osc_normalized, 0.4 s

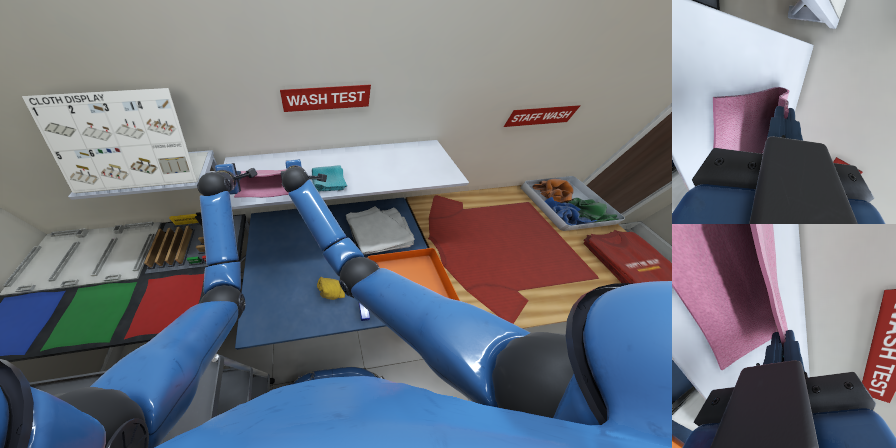R 790 74 1222, 85 9 -52, 52 4 85, 7. L 791 286 1222, 85 4 -52, 52 3 85, 3. Base. Head -6 52. Camera 105 -8 1761, 61 -7 -79, -11 -99 0

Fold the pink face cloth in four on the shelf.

[-0.043, 0.008, -0.035, 0.007, -0.044, 0.001, 1.00, -0.036, 0.003, -0.035, 0.009, -0.043, -0.001, 0.98, 0.000, 0.000, 0.000, 0.000, 0.000]
